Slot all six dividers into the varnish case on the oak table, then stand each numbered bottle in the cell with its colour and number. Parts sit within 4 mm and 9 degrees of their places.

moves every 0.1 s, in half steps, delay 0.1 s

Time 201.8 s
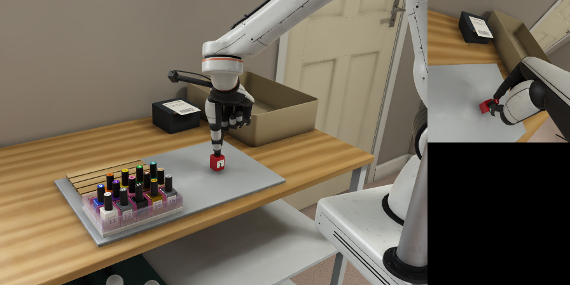C525 R505624517499600500520501598002t521547676i523580678m509562598r486557588l470557579e583500456

R475446478m500500496r499501496l500501497
R455444464m500500496r499501496l500501497
R441446451m500500496r499501496l500501497
R433456444500502500500m500500496l500501497
R427462439
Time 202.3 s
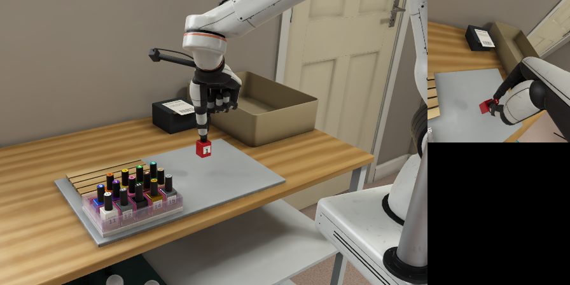C525 R494609508498600500520500598002t521547676i523580678m509562592r486558582l469558574e584499453

R425470439m500501497r500502498l500501499
R425474439
R424478436
R424482436500500502500
R424484436
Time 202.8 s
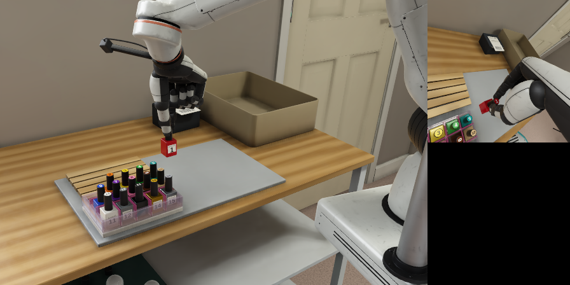C525 R473602491499600501521500598003t521547676i523580678m509564589r486560580l469560572e571504449

R422488436
R422490436
R424492436498502502500
R424494436m500501500r500502499
R427500441500500502500
